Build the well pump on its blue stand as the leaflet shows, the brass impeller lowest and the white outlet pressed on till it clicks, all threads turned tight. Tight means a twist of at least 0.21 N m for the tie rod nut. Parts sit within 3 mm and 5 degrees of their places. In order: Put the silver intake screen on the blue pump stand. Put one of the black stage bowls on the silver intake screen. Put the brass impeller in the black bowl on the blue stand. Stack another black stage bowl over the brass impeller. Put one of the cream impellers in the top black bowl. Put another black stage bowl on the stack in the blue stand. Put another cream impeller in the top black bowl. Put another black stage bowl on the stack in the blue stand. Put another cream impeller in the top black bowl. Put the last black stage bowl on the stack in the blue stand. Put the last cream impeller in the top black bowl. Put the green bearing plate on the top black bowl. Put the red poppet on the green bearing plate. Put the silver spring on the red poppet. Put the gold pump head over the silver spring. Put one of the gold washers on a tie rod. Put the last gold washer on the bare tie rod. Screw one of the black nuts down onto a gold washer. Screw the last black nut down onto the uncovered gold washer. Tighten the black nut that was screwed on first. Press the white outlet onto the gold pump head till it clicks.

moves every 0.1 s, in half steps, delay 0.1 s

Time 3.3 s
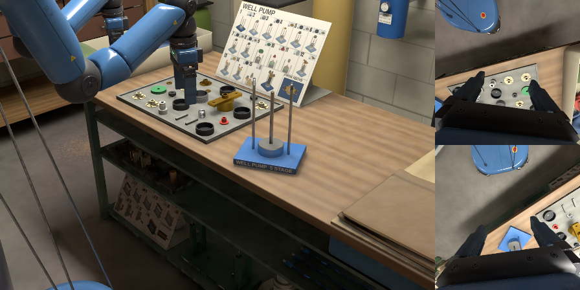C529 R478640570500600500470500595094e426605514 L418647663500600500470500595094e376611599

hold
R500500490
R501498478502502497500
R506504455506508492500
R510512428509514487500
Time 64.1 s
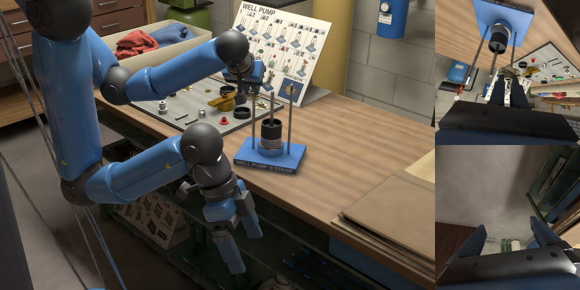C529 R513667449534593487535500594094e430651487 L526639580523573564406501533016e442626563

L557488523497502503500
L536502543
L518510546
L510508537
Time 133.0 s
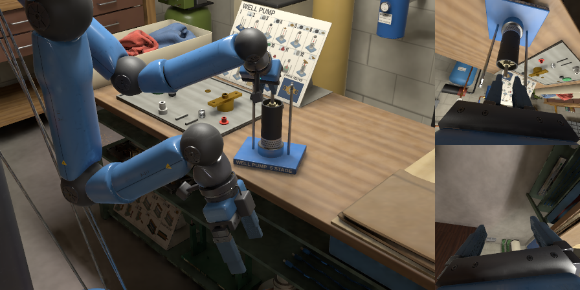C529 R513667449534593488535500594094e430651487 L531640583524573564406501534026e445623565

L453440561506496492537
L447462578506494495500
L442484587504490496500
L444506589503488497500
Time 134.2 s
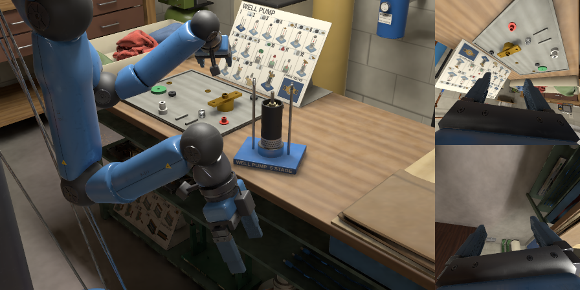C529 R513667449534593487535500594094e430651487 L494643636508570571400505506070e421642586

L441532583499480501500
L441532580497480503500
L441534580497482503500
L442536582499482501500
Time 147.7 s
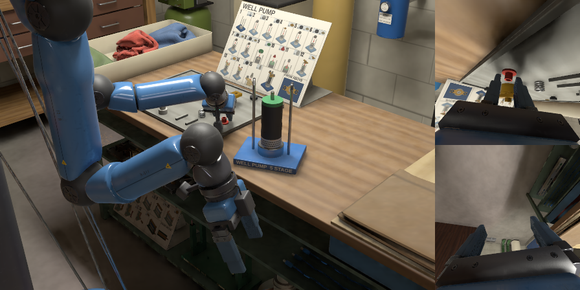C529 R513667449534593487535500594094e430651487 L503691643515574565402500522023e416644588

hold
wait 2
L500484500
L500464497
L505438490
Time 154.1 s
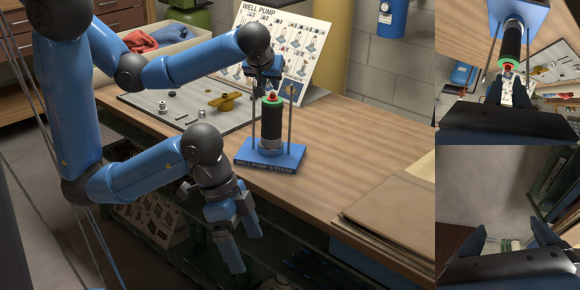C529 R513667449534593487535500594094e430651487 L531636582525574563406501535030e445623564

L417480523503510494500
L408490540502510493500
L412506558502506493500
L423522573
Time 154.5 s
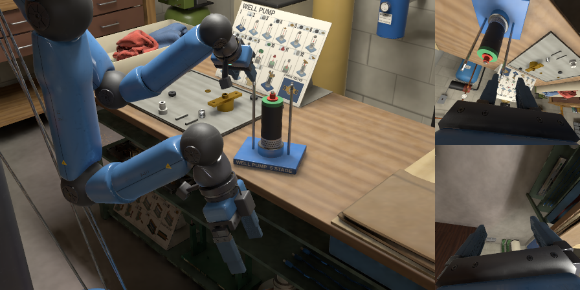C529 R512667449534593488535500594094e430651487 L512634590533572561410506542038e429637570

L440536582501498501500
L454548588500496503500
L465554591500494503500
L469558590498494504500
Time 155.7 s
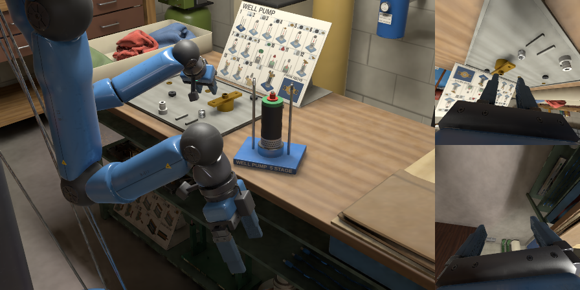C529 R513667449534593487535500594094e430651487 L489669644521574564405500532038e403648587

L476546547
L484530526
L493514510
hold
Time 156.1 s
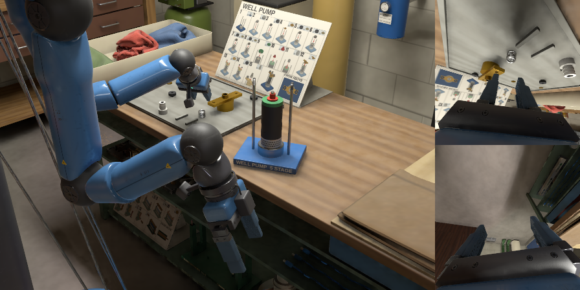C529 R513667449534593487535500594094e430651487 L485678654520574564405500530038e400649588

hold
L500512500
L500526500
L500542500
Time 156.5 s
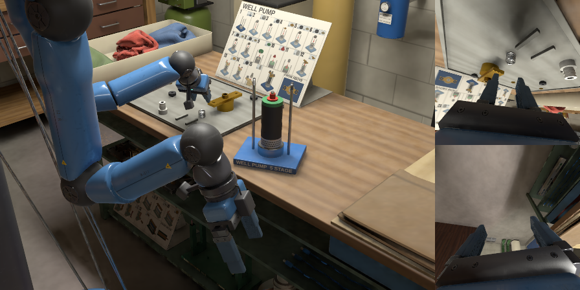C529 R513667449534593487535500594094e430651487 L485681653520574564405500530038e399649588

L500552500
L499544499
L499528499
L500514500
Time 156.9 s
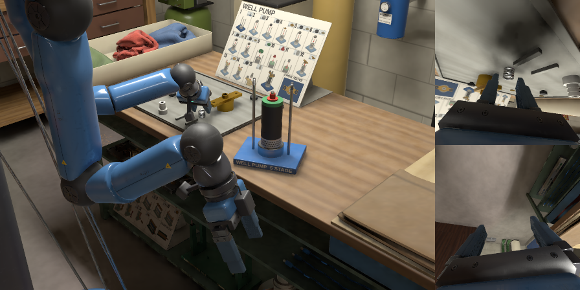C529 R513667449534593487535500594094e430651487 L485689653520574564405500530038e398649588

hold
hold
L500498500500500500480
hold
hold
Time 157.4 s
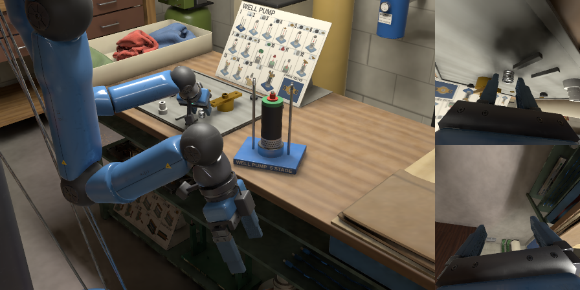C529 R513667449534593487535500594094e430651487 L485691653520574564405500530038e398649588

hold
hold
hold
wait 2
L500486500
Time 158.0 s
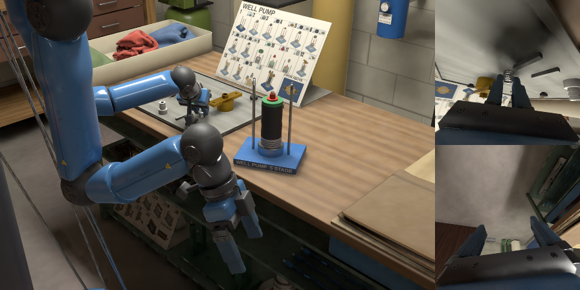C529 R513667449534593487535500594094e430651487 L485691653520574564405500530022e398649588

L500470497
L505456487
L508448473501500499500
L517446448503500497500
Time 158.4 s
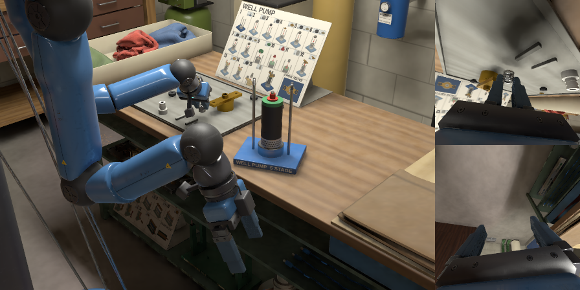C529 R513667449534593487535500594094e430651487 L485683652520574564405500530022e399649587

L528450424504502499500
L532452412506502497500
L532454409506502497500
L532454409504502499500
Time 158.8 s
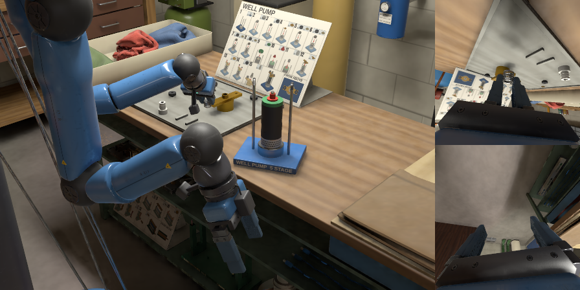C529 R513667449534593487535500594094e430651487 L491673635522571566405501531022e401649585

L531454410504502499500
L531454410506502497500
L531454410506504497500
L532456409506504497500
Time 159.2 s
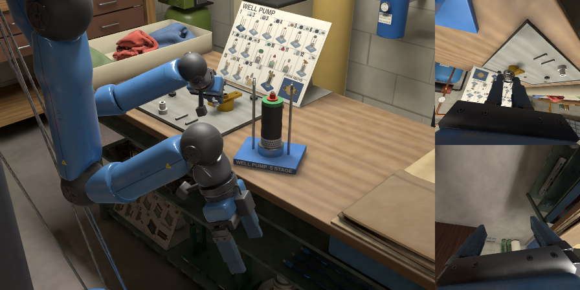C529 R513667449534593487535500594094e430651487 L498662615525568569406501533022e407647580

L534456410506502497500
L537454411506502497500
L541454415504502499500
L550452422504500499500
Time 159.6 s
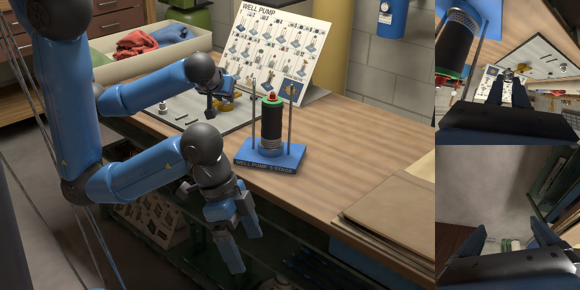C529 R513667449534593487535500594094e430651487 L506652595527564571406501535022e416644573

L561450428504500499500
L572452443
L582456458503500500500
L580462480
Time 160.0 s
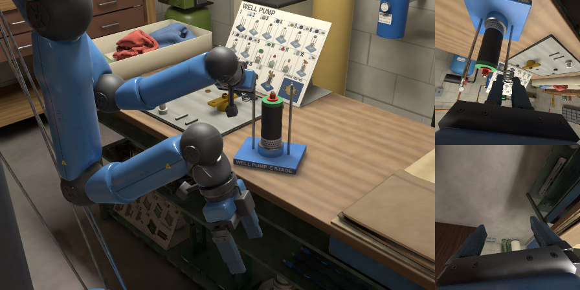C529 R513667449534593487535500594094e430651487 L520642581527562573406500535022e431634564

L571472499500498500500
L552490526
L533504543
L519510543
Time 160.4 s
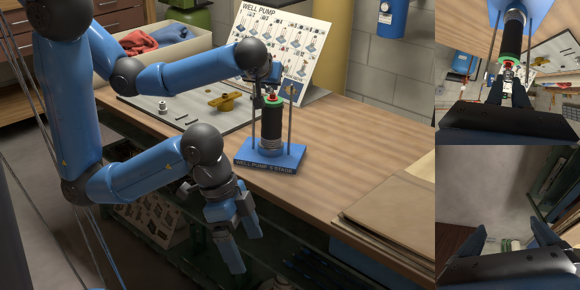C529 R513667449534593487535500594094e430651487 L534638582526562574406500533022e444623561

L510506534
L504504518
hold
hold
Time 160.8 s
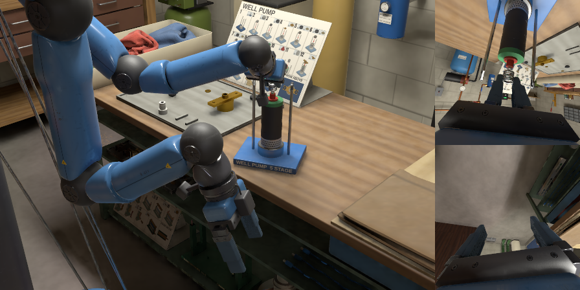C529 R513667449534593487535500594094e430651487 L536639588526562574406500534022e445623564

hold
L500506500
L499512499
L499512499
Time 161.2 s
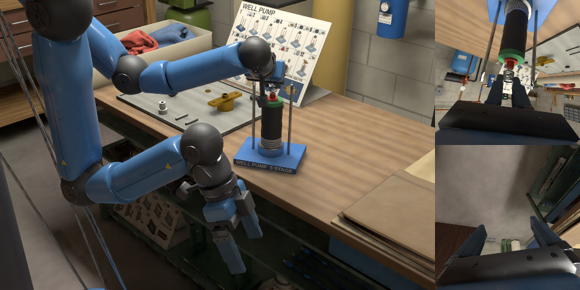C529 R513667449534593487535500594094e430651487 L536640588526562574406500534022e445623564

L500508500
L501504501
L501502504
L501500504494500503500
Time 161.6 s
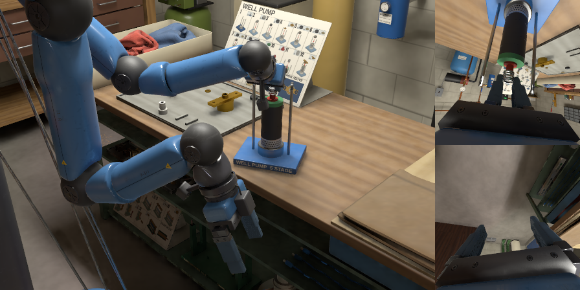C529 R513667449534593487535500594094e430651487 L536642588526562574406500534022e445623564

L501500507489500503500
L501502507484500504500
L503502506483500505500
L501502504486500505500
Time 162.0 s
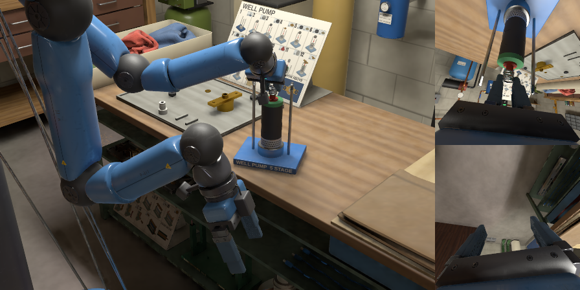C529 R512667449534593487535500594094e430651487 L536642589524570567406500534022e446622566

L501504501490500504500
L500506500
L500508500
L500510500
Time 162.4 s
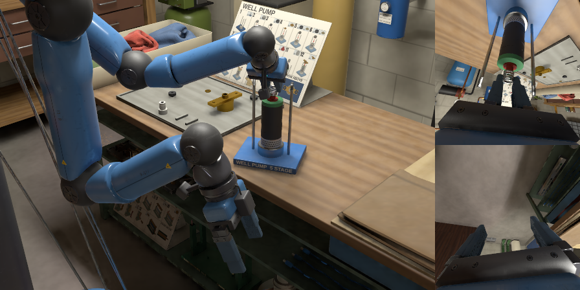C529 R513667449534593487535500594094e430651487 L536643589522574563406500533022e448621568

L500508500500500500510
L499506501500500500509
hold
L500500500
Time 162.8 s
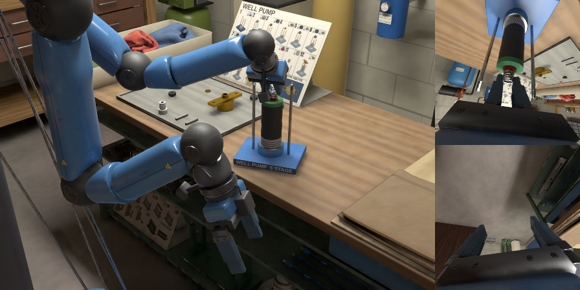C529 R513667449534593487535500594094e430651487 L536645589522574563406500534022e447621568

hold
hold
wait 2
L497492494
L495484489
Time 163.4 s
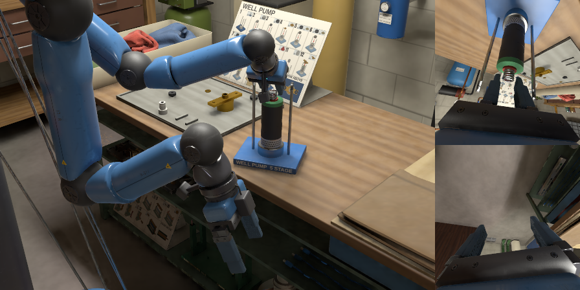C529 R513667449534593487535500594094e430651487 L536644589522574563406500534031e447621567

L492474480
L489468474
L491472476
L495480483
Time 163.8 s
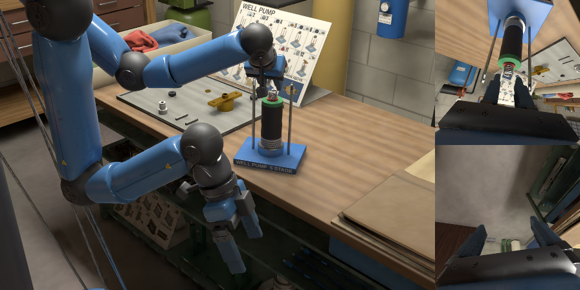C529 R513667449534593487535500594094e430651487 L534639584523574563406500534031e447621566

L499490493
hold
L499500501
hold
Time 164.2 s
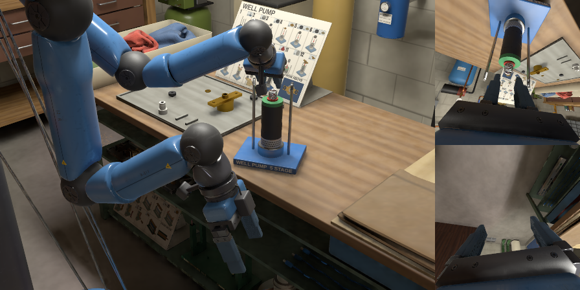C529 R513667449534593487535500594094e430651487 L534637583523574563406500534031e448620564

R500498500
R500490500e500492500 L500490500e500492500
R500476500e500478500 L500478500e500478500
R500470500e500470500 L500470500e500470500
R499476499e499476501 L497476500e499476501
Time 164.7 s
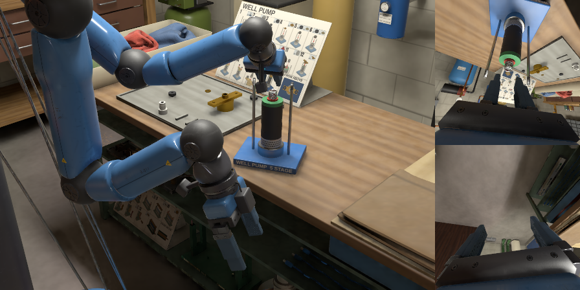C529 R513665449534593487535500594094e430649487 L534635583523574563406500534031e448618564

hold
L500500500
hold
hold
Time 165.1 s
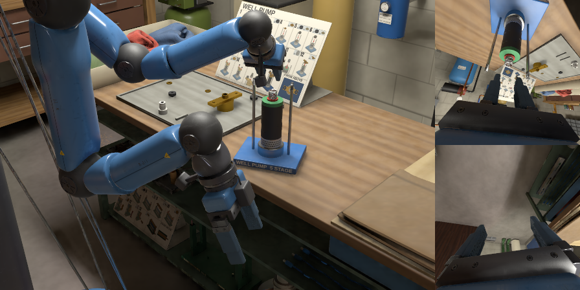C529 R512662449534593487535500594094e430646487 L534632583522574563406500534031e448615564

L500498500
L497496503500500500505
L488490511
L480484522500498497500
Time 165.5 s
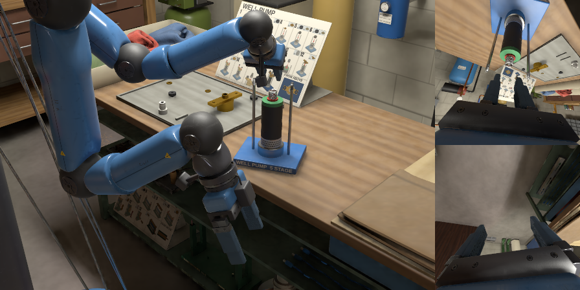C529 R513662449534593487535500594094e430646487 L534632583522574563406500534031e448615564

L471474533502494496500
L463476546502490496500
L465492568499486499500
L471514588499482501500
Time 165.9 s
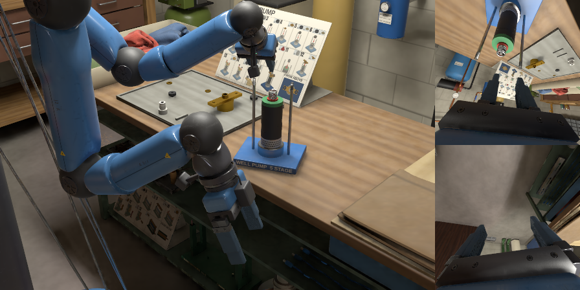C529 R513662449534593487535500594094e430646487 L528627590522573564405502530036e445619567

L479528597497482503500
R500500503 L479534600496482501500
L479534600496480501500
L476532600496480501500
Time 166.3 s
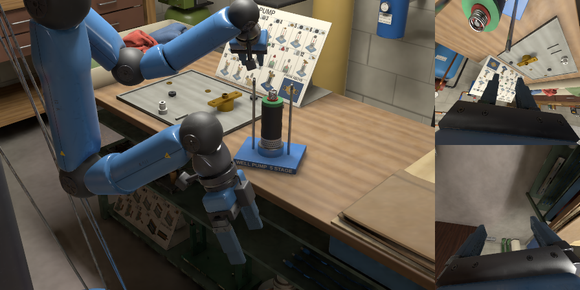C529 R513662449534593488535500594094e430646487 L522632610512575565401502517036e443622577

L473534597494480503500
L470536597496478501500
L470542594499478501500
L469550590501480501500
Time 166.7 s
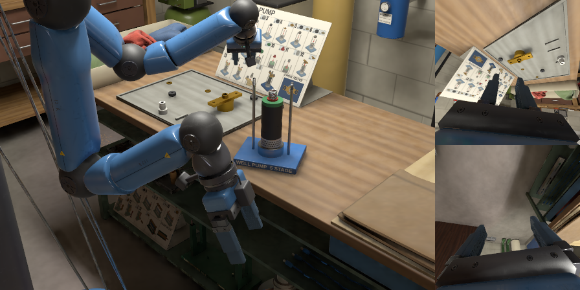C529 R512662449534593487535500594094e430646487 L517640632501578563400501501036e442623587

L469554584503480500500
L471558580503482500500
L471562577504484502500
L470562576506486500500
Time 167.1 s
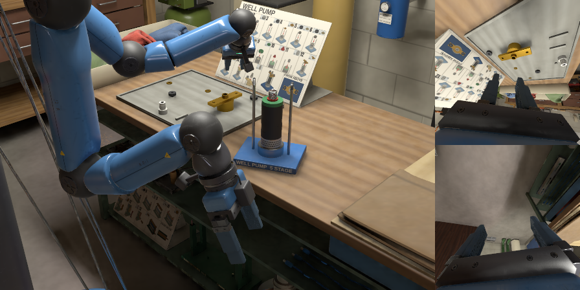C529 R512662449534593487535500594094e430646487 L510652651491577563401500485036e440623595

L474562571506488500500
L477558560504492502500
L485542542
L491526522
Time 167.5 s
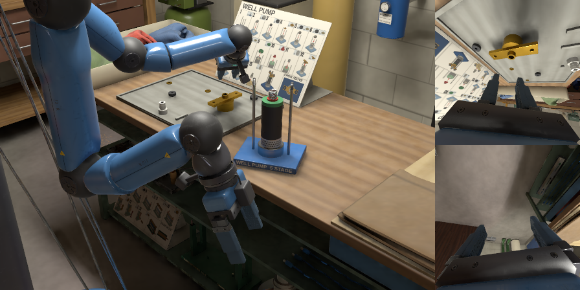C529 R512662449534593487535500594094e430646487 L504667668483574565403499476036e438623602

L497510508
hold
hold
L500500500
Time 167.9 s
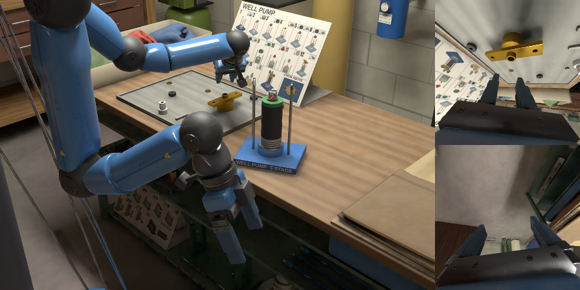C529 R512662449534593487535500594094e430646487 L503670670484574565403500476036e438623603

L500504500
L500516500
L500530500
L497546500
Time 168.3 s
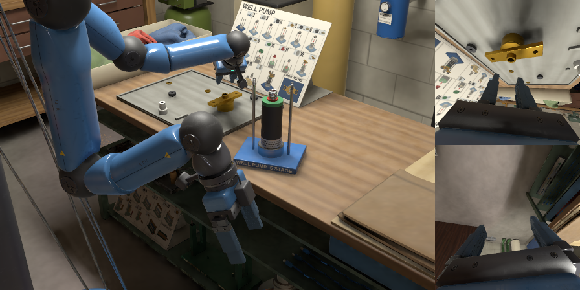C529 R512662449534593487535500594094e430646487 L503671670484574565403500476036e438622603

L497552500
L500542500
L501526499
hold
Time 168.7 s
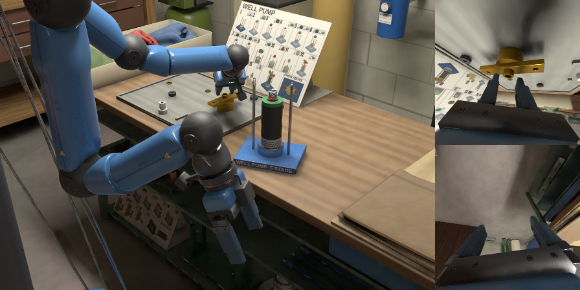C529 R512662449534593487535500594094e430646487 L503682670484574565403499476036e440621604

L499502499
hold
L499500501500500500476
hold
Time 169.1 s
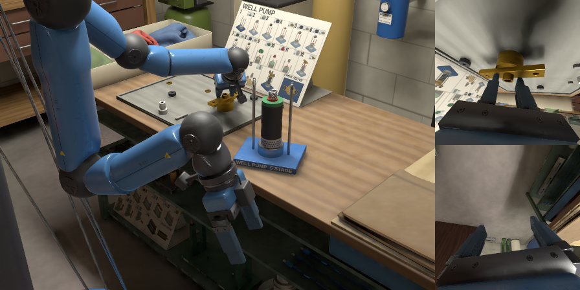C529 R512662449534593487535500594094e430646487 L503683670484574565403500476036e440621604

hold
hold
hold
hold
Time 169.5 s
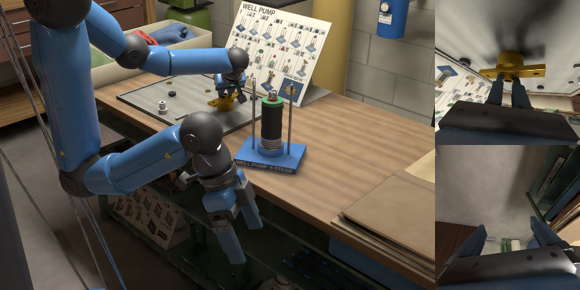C529 R512662449534593487535500594094e430646487 L503683670484574565403500476022e440621604

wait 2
L500484500
L501468499
L506442492501502499500
L509424475501508499500
L518418452500516497500
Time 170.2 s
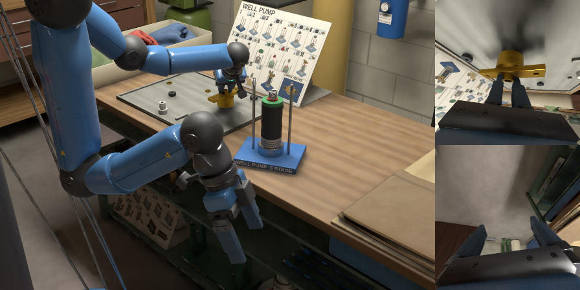C529 R513662449534593487535500594094e430646487 L503677669484575565403500477022e438623603

L524422436500524497500
L529428426500528500500
L532432423500530500500
L536432422499532499500
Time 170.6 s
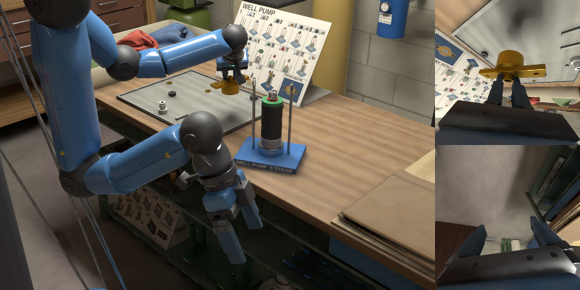C529 R513662449534593487535500594094e430646487 L508661657496575566400501493022e434627596

L536434422499532499500
L538434423501532499500
L539434422501532499500
L541438418500530500500
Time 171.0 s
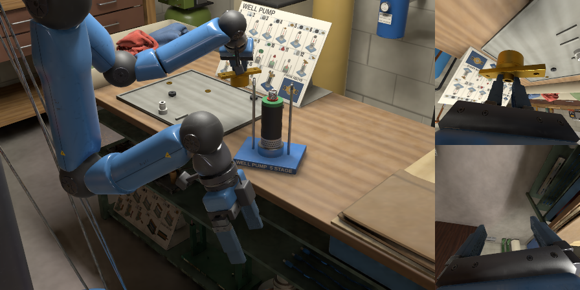C529 R513662449534593487535500594094e430646487 L516647640513576564402501517022e434629590

L542440416500530500500
L543444418501528501500
L546444418501528501500
L548448416501528501500
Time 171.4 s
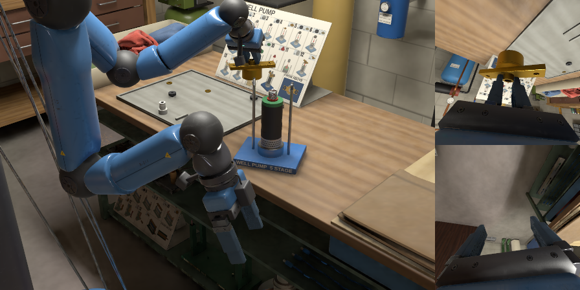C529 R513662449534593487535500594094e430646487 L525635622526576560408501539022e438626584

L546452415501528499500
L539458411501528499500
L531466410501530499500
L511484415501530499500
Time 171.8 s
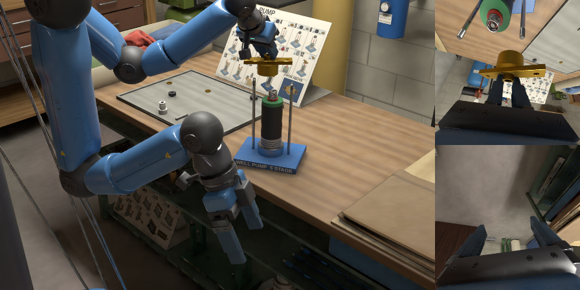C529 R513662449534593487535500594094e430646487 L536625603538576553418500558022e444621577

L492504428501528499500
L486520453501524499500
L491526479501518499500
L500526500
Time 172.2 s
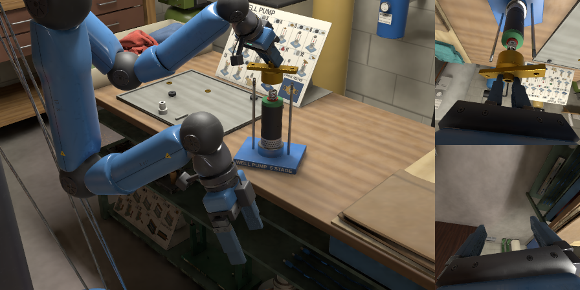C529 R513662449534593487535500594094e430646487 L536626587550575544434500575022e439625572

L510518510
L508508509
hold
hold
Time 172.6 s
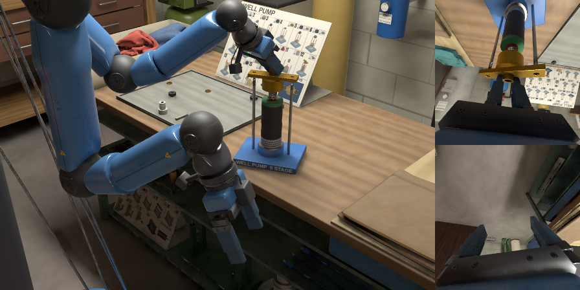C529 R513662449534593487535500594094e430646487 L538631589551575543435500576022e438625573

hold
hold
hold
hold
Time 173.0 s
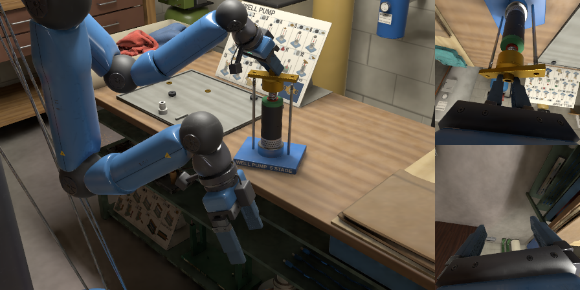C529 R513662449534593487535500594094e430646487 L537630589551575543435500576022e438625573

hold
hold
L497498500
L497502500
L499508499501502499500
